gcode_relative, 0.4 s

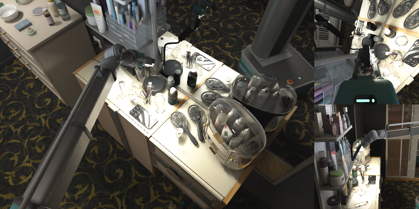R 139 1003 332, 53 54 -66, 5 -79 -61, 9. Camera 400 340 1125, -19 49 -85, 95 29 -4

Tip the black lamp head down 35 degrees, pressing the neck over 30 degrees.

G91 G1 X-34.3 Y-11.7 Z-0.3 A0.0 B0.0 C-14.3 S5.2
